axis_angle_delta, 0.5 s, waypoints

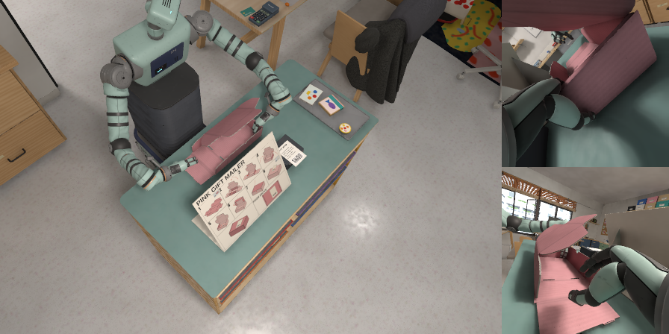R 544 -238 898, -21 71 -67, 63 63 46, 35, tips 12 16 104, 18 63 105, 4 63 105. L 610 118 835, -4 -15 -99, -1 99 -15, 4, tips 13 -36 103, 18 -52 104, 3 -53 104. Base. Camera 1184 -609 2239, -29 36 -89, 71 70 5

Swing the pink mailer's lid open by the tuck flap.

right position: 1.5 -1.2 0.4; rotation: 0.03 -0.77 0.64 21.6; gripper: 3.5; thumb: 0.0 0.0 0.0; index: 0.0 0.0 0.0; middle: 0.0 0.0 0.0
left position: 0.0 0.0 -0.3; rotation: -0.32 0.93 -0.18 0.3; gripper: 0.0; thumb: 0.4 -2.4 -1.3; index: -0.1 1.5 -0.6; middle: 0.0 0.4 -0.2
